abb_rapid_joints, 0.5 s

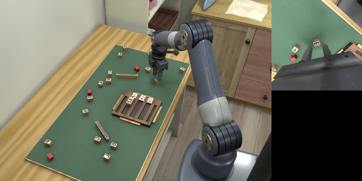R joints 51 50 70 0 60 85, 399 -414 64, 0 0 -100, -70 72 0, 35. Torso joints 528. Base. Camera 141 713 1079, 22 -68 -70, -95 -32 1
MoveAbsJ [50.7,49.6,70.4,0.0,59.7,85.0], vmax, fine, tool0;
g_MoveTo 34.7;
Set_torso [528.3];
Set_base [0.0,0.0,0.0];

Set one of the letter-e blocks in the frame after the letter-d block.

MoveAbsJ [50.5,49.7,70.6,-0.1,59.4,85.1], vmax, fine, tool0;
Set_base [0.0,-0.1,0.0];
